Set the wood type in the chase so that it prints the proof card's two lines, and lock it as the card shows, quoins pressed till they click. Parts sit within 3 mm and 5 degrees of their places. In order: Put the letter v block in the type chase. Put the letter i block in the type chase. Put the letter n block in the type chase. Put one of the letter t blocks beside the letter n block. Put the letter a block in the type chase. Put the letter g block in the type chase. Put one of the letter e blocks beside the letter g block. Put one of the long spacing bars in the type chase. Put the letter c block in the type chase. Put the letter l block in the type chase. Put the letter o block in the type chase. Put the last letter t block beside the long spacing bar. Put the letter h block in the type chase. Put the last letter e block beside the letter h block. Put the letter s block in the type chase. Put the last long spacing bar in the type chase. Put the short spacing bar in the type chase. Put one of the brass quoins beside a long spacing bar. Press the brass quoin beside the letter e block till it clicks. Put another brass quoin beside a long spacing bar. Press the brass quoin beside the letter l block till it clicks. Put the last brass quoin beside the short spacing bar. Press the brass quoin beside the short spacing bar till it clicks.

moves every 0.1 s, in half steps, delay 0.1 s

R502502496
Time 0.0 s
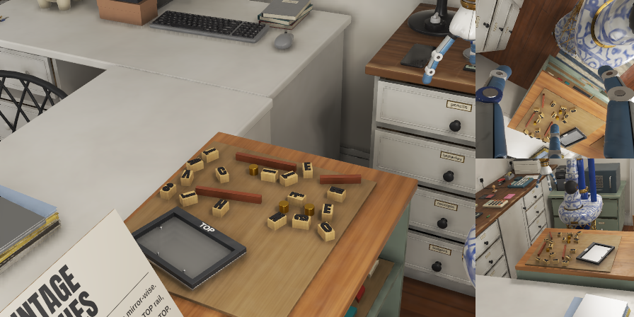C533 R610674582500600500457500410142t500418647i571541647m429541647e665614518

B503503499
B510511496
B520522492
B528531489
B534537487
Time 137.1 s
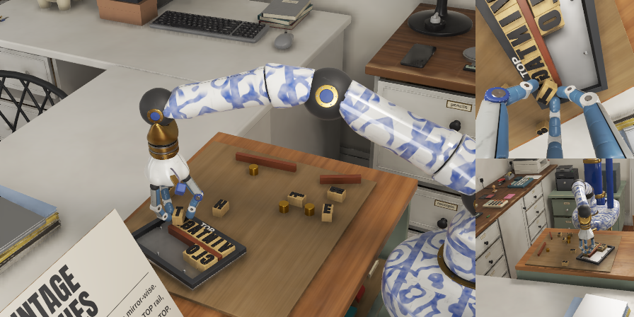C533 R455732554500600500401500513021t500467647i510506647m490506647e535661542

hold
Rt500503500
Rt500504499i500499499
Rt500505499i501498499m500499500
Rt500506498m500498499
Ri501497499m500497499
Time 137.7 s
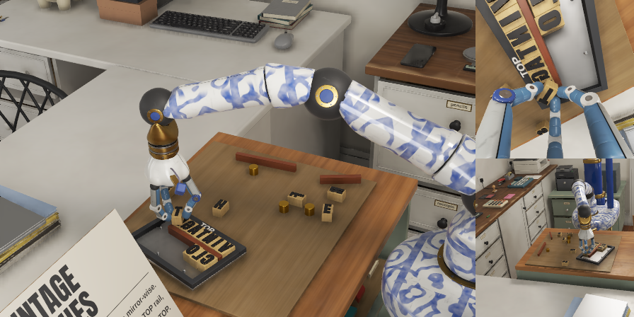C533 R455732554500600500401500513019t500472647i510507647m490507647e535661542

Ri500496499m499496499
Rt500505498i500495499
Rm499495500
Ri499495500
R500500500
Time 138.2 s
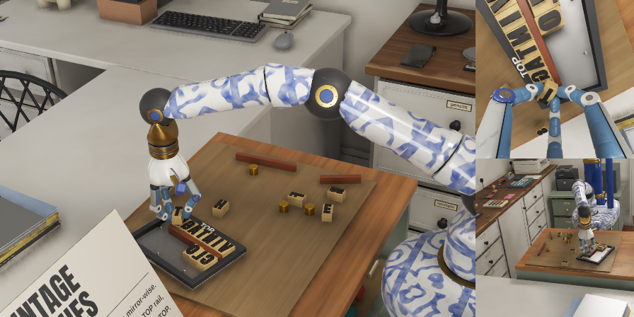C533 R455732554500600500401500513019t500471647i510506646m490505647e535661542

R500490500
R501478498
R501466498
R501464498500504500500
R499482488500518500500
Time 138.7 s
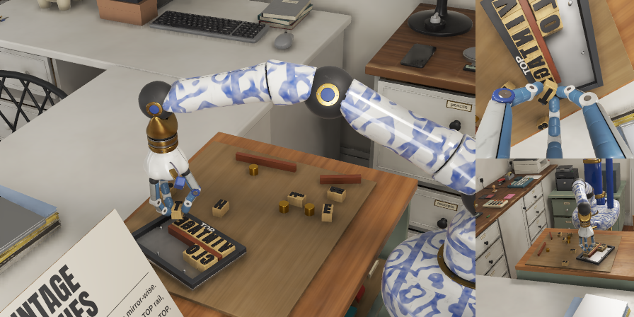C533 R455726553500600500401500514019t500471647i510505647m489505647e536659541

R498506472500536500500
R493522455500558500500
R493528446500574500500
R494526451500566500500
R497518465500548500500e498498486
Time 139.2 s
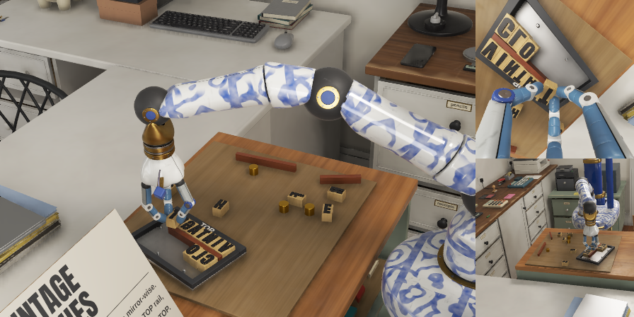C533 R454729543500600500419500558019t500471647i510505647m489505647e534658535

R500510482500526500500
hold
hold
R500502500
R500504500
R502514501
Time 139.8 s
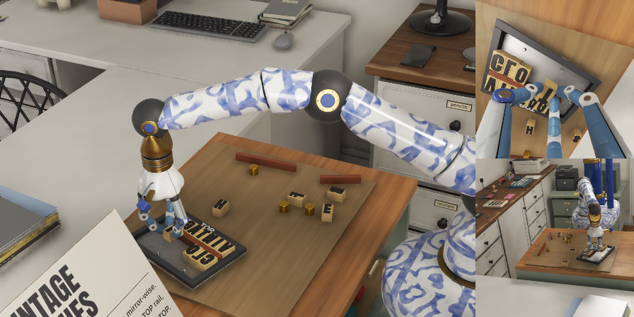C533 R454730540500600500429500571019t500471647i510505647m489505647e534658534

R502526501
R502530501
R502528501
R503520504
R503514504
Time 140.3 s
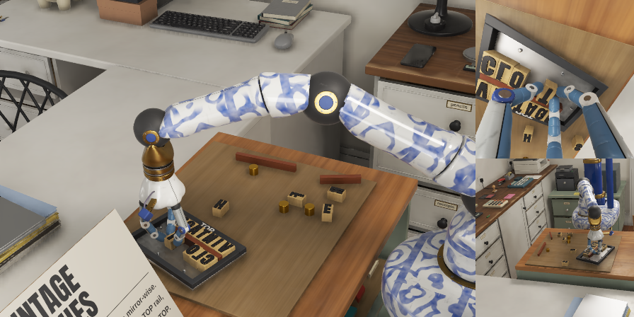C533 R454736540500600500429500571019t500471647i510505647m489505647e534659535

R502508501
hold
hold
hold
hold
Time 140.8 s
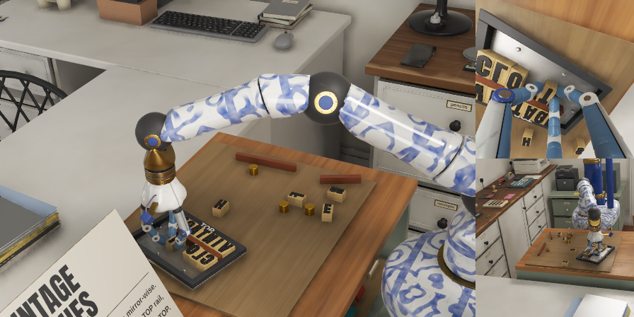C533 R454738540500600500429500571019t500471647i510505647m489505647e534659535

Rt500485499i501501499m501501499
Rm502502499
Rt500485499i501502499m502503499
Rt500497500i500501500m500501500
Rt500504501
Rt500506501m499499501
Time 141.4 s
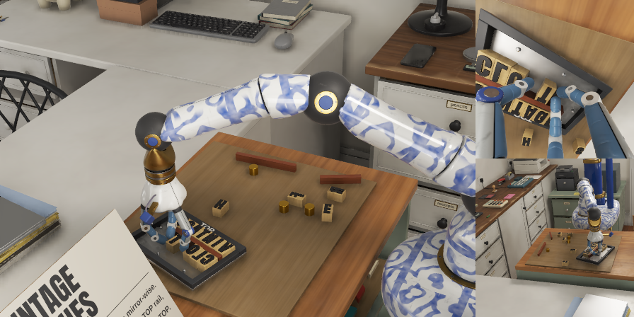C533 R454737540500600500429500571029t500456646i510506646m491507646e534659535

Rt500505501
hold
hold
hold
R499490502
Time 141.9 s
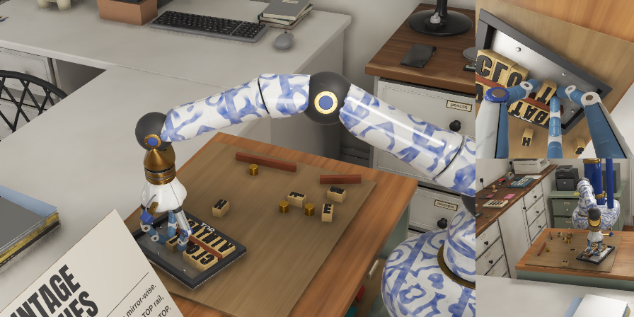C533 R454737540500600500429500571025t500462647i510506646m490506647e534659535

R498478504
R498478504
R496484505
R484490519506500505500
R474496536511500510500
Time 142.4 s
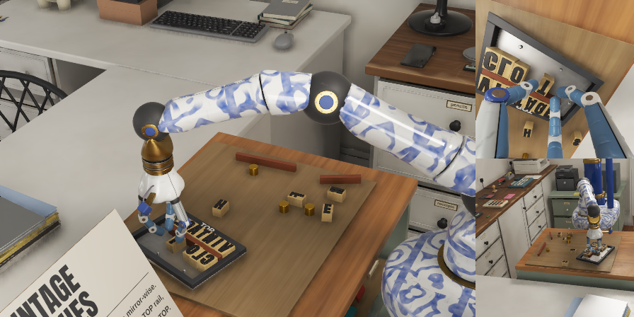C533 R452732543498600502429498571025t500462647i510506646m490506647e534659535

R471500537512500512500
R473506529510500511500
R484516515
R496524503
R508518493
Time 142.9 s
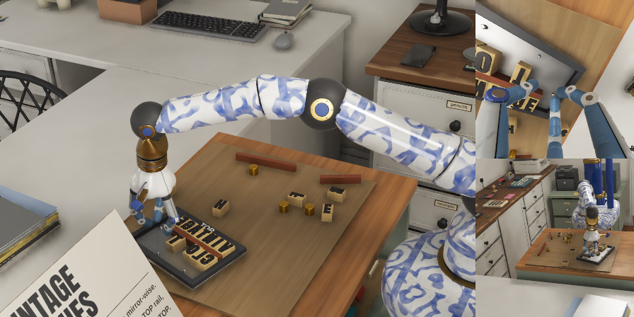C533 R447735549492599508430488570025t500462647i510506646m490506647e532662535

R516508485
R523502480
R526502477
R523500480
R515500487
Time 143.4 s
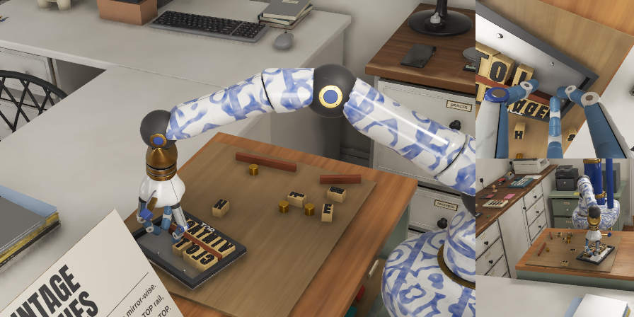C533 R452735544491599509430487570025t500462647i510506646m490506647e536654534

R507502494
hold
R496500503
R495496506
hold
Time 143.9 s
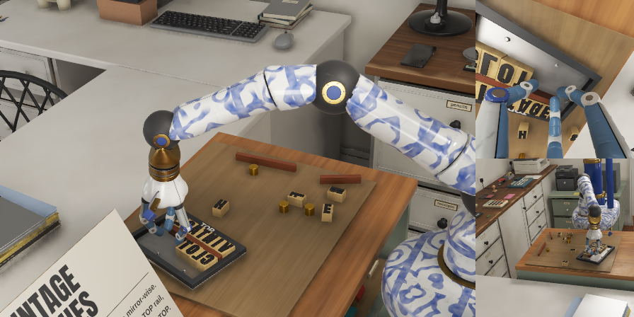C533 R453735544491599508430488570025t500462647i510506646m490506647e537654534

hold
hold
R499488502
R498478504500504500500
R506482510497524501500
R517494515496546503500
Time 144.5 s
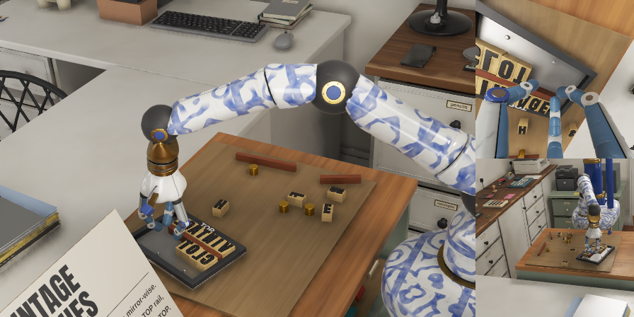C533 R452731545491599508433488573025t500462647i510506646m490506647e537653534

R529500523494574504500
R537500529491596505500e521474508
R540502532489604504500
R541502535489606504500
R540500532492606503500
